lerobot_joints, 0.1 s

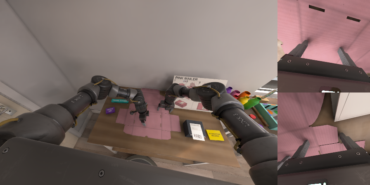R joints 75 5 -127 53 -48 10 -35, 583 -146 14, 0 4 -100, 3 -100 -4, 100. L joints 69 6 -114 77 -48 -11 71, 471 17 17, 1 -20 -98, 100 3 0, 99. Torso joints 876. Base. Camera 125 13 768, 64 11 -76, 17 -99 0
{"right_j1.pos": 74.6, "right_j2.pos": 4.9, "right_j3.pos": -127.5, "right_j4.pos": 53.1, "right_j5.pos": -47.5, "right_j6.pos": 9.9, "right_j7.pos": -34.8, "right_grip.pos": 91, "left_j1.pos": 69.1, "left_j2.pos": 5.8, "left_j3.pos": -114.3, "left_j4.pos": 76.7, "left_j5.pos": -48.3, "left_j6.pos": -10.8, "left_j7.pos": 70.7, "left_grip.pos": 90, "t1.pos": 876.5, "forward.pos": 0.0, "left.pos": 0.0, "turn_left.pos": 0.0}

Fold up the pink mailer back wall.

{"right_j1.pos": 74.0, "right_j2.pos": 4.2, "right_j3.pos": -127.9, "right_j4.pos": 51.0, "right_j5.pos": -47.4, "right_j6.pos": 11.2, "right_j7.pos": -35.5, "right_grip.pos": 91, "left_j1.pos": 67.8, "left_j2.pos": 5.2, "left_j3.pos": -114.8, "left_j4.pos": 74.2, "left_j5.pos": -47.2, "left_j6.pos": -10.2, "left_j7.pos": 69.1, "left_grip.pos": 91, "t1.pos": 875.5, "forward.pos": -0.1, "left.pos": 0.0, "turn_left.pos": 0.0}
